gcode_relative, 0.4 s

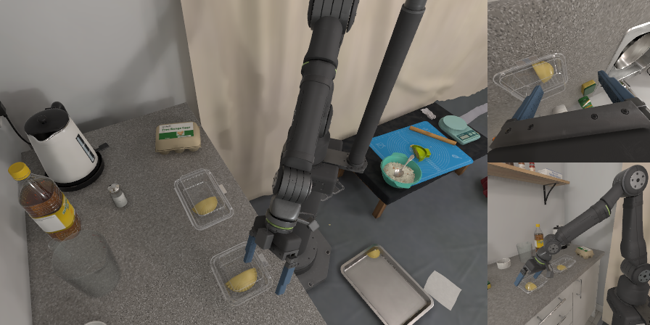R 35 560 92, 9 58 -81, -79 53 30, 108. Camera -18 858 818, 21 -63 -75, -95 -31 -1

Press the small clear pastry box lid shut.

G91 G1 X-0.1 Y-0.7 Z15.9 A0.0 B0.0 C0.0 S110.0
